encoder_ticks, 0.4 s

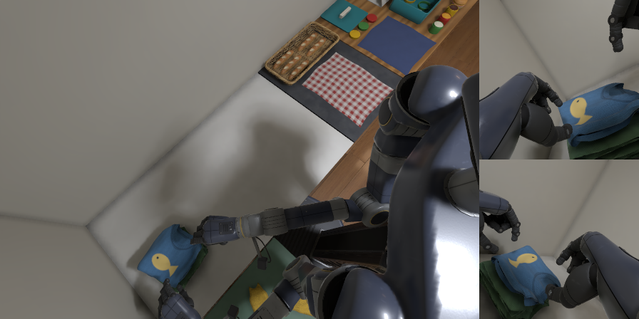R joints 69 -34 -109 85 -40 -22 17, 404 265 166, 44 45 -77, 70 36 61, 22, tips 15 21 124, 15 73 125, 7 44 75, -10 40 66, -21 39 59. L joints 30 5 36 95 73 -82 -74, 420 411 136, 63 -20 -75, -75 9 -65, 19, tips 15 -23 125, 15 -70 125, 6 -44 74, -10 -40 66, -21 -39 59. Torso joints 652. Base. Camera 267 213 930, 20 -29 -94, -88 -47 -4
2836,1656,802,3021,1591,1803,2245,22,15,21,124,15,73,125,7,44,75,-10,40,66,-21,39,59,2394,2102,2462,3129,2884,1117,1208,19,15,-23,125,15,-70,125,6,-44,74,-10,-40,66,-21,-39,59,652,0,0,2048

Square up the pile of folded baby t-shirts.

2795,1781,795,3145,1728,1709,2201,25,15,19,124,15,75,125,7,44,75,-10,40,65,-22,39,59,2394,2102,2462,3129,2884,1117,1208,19,16,-22,125,15,-70,125,6,-44,74,-10,-40,66,-21,-39,59,652,0,0,2048
